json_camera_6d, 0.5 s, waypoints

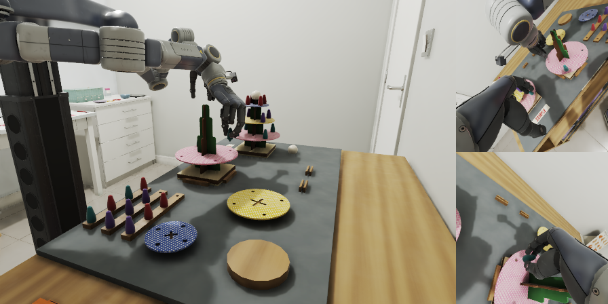R 7 -59 823, -12 98 17, 74 20 -64, 11, tips 15 33 124, 24 59 126, 6 59 126, -10 40 64, -21 40 57. L -95 -204 1009, 0 95 30, -74 -20 65, 81, tips 15 1 124, 23 -95 125, 6 -95 125, -10 -41 66, -22 -39 59. Base. Camera 326, 0 -95 -30
{"right": {"position": [0.007, -0.059, 0.823], "rotation": [0.658, -0.053, 0.751, 0.744, 0.200, -0.638], "gripper": 0.011, "thumb": [0.015, 0.033, 0.124], "index": [0.024, 0.059, 0.126], "middle": [0.006, 0.059, 0.126], "ring": [-0.010, 0.040, 0.064], "little": [-0.021, 0.040, 0.057]}, "left": {"position": [-0.095, -0.204, 1.009], "rotation": [-0.677, 0.223, -0.702, -0.736, -0.202, 0.646], "gripper": 0.081, "thumb": [0.015, 0.001, 0.124], "index": [0.023, -0.095, 0.125], "middle": [0.006, -0.095, 0.125], "ring": [-0.010, -0.041, 0.066], "little": [-0.022, -0.039, 0.059]}, "base": [0.000, 0.000, 0.000]}

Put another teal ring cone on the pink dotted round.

{"right": {"position": [0.008, -0.044, 0.830], "rotation": [0.668, -0.055, 0.742, 0.736, 0.199, -0.647], "gripper": 0.007, "thumb": [0.015, 0.035, 0.124], "index": [0.023, 0.058, 0.125], "middle": [0.006, 0.058, 0.125], "ring": [-0.010, 0.040, 0.063], "little": [-0.021, 0.040, 0.057]}, "left": {"position": [-0.095, -0.204, 1.009], "rotation": [-0.677, 0.223, -0.702, -0.736, -0.202, 0.646], "gripper": 0.081, "thumb": [0.015, 0.002, 0.124], "index": [0.023, -0.095, 0.126], "middle": [0.005, -0.095, 0.125], "ring": [-0.010, -0.041, 0.066], "little": [-0.021, -0.040, 0.059]}, "base": [0.000, 0.000, 0.000]}
